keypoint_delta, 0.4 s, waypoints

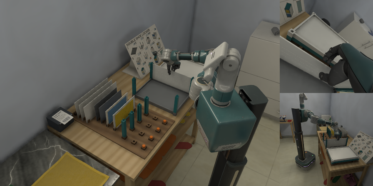R 225 1073 1523, 3 100 3, 56 -4 82, 32, tips 15 24 124, 24 71 126, 7 70 126, -10 41 62, -21 38 57. Base. Camera 2010, 0 64 77, 100 0 0

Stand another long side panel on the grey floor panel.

R500494500497500497502499505t500498500i500500499m500501500r500500504l500500502 B500500500
